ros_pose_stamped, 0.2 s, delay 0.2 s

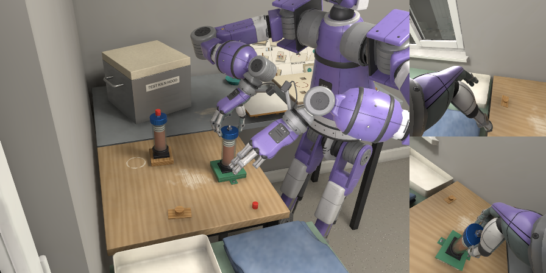R 371 -103 169, 0 0 -100, 93 -36 0, 52, tips 14 12 124, 24 80 125, 6 80 126, -10 43 56. L 511 139 254, 9 -49 -87, -98 -18 0, 96, tips 15 9 124, 23 -103 125, 6 -103 125, -10 -40 66. Base. Camera 1072 714 818, -50 -68 -53, -81 59 0
right_pose: {position: {x: 0.3706, y: -0.1026, z: 0.1687}, orientation: {x: 0.825, y: 0.565, z: 0.001, w: 0.000}}
right_gripper: {position: 0.0524}
right_thumb: {thumb_x: 0.0145, thumb_y: 0.0123, thumb_z: 0.1244}
right_index: {index_x: 0.0237, index_y: 0.0798, index_z: 0.1253}
right_middle: {middle_x: 0.0058, middle_y: 0.0795, middle_z: 0.1256}
right_ring: {ring_x: -0.0100, ring_y: 0.0429, ring_z: 0.0558}
left_pose: {position: {x: 0.5107, y: 0.1386, z: 0.2542}, orientation: {x: 0.741, y: -0.620, z: 0.198, w: 0.163}}
left_gripper: {position: 0.0960}
left_thumb: {thumb_x: 0.0154, thumb_y: 0.0091, thumb_z: 0.1240}
left_index: {index_x: 0.0233, index_y: -0.1026, index_z: 0.1253}
left_middle: {middle_x: 0.0060, middle_y: -0.1026, middle_z: 0.1255}
left_ring: {ring_x: -0.0100, ring_y: -0.0400, ring_z: 0.0656}
base: {forward: 0.0000, left: 0.0000, turn_left: 0.000}

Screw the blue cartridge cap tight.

right_pose: {position: {x: 0.3714, y: -0.1019, z: 0.1679}, orientation: {x: 0.656, y: 0.755, z: 0.000, w: 0.001}}
right_gripper: {position: 0.0586}
right_thumb: {thumb_x: 0.0144, thumb_y: 0.0089, thumb_z: 0.1244}
right_index: {index_x: 0.0236, index_y: 0.0833, index_z: 0.1253}
right_middle: {middle_x: 0.0058, middle_y: 0.0830, middle_z: 0.1256}
right_ring: {ring_x: -0.0099, ring_y: 0.0425, ring_z: 0.0560}
left_pose: {position: {x: 0.5107, y: 0.1386, z: 0.2541}, orientation: {x: 0.741, y: -0.620, z: 0.198, w: 0.163}}
left_gripper: {position: 0.0958}
left_thumb: {thumb_x: 0.0154, thumb_y: 0.0093, thumb_z: 0.1246}
left_index: {index_x: 0.0232, index_y: -0.1027, index_z: 0.1257}
left_middle: {middle_x: 0.0060, middle_y: -0.1028, middle_z: 0.1255}
left_ring: {ring_x: -0.0104, ring_y: -0.0402, ring_z: 0.0652}
